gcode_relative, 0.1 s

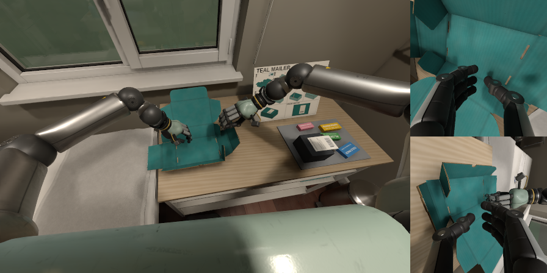R 516 -130 184, -8 73 -68, -7 68 73, 12, tips 0 -16 145, 23 13 147, 0 14 147, -23 13 147. L 528 56 83, 13 -41 -90, -27 86 -43, 12, tips 0 19 148, 23 -10 147, 0 -11 147, -23 -10 147. Base. Head -5 55. Camera 127 -10 669, 57 -5 -82, -9 -100 0

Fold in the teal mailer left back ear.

T1 G91 G1 X-3.9 Y21.5 Z-14.8 A-7.3 B-0.9 C0.0 S7.8
T1 M100 (thumb) 0.0 -1.1 0.4
T2 G91 G1 X-2.5 Y23.5 Z9.8 A-2.1 B-0.5 C-1.5 S6.0
M100 (base) -0.3 0.3 0.0
